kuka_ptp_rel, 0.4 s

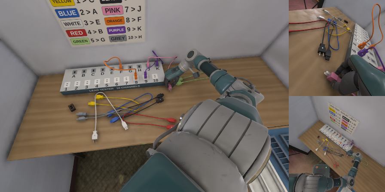R joints -12 57 14 65 100 -76 -90, 344 -520 22, -4 5 -100, 62 79 1, 4, tips 15 33 125, 15 61 126, 6 44 74, -10 40 66, -21 39 60. Torso joints 785. Base. Head -45 57. Camera 99 -54 692, 38 -38 -84, -71 -71 0

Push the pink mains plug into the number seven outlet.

PTP_REL {A1 0.06, A2 -0.01, A3 -0.01, A4 -0.13, A5 0.02, A6 -0.05, A7 -0.10}
GRIP(0.0)
SET_thumb({thumb_x 2.7, thumb_y 20.3, thumb_z -9.3})
SET_index({index_x 4.3, index_y -19.0, index_z -10.1})
SET_middle({middle_x 0.0, middle_y 0.1, middle_z -4.3})
SET_ring({ring_x 0.5, ring_y 0.0, ring_z -4.1})
SET_little({little_x 0.2, little_y 0.8, little_z -3.6})
SET_base({forward 0.1, left 0.0, turn_left 0.05})
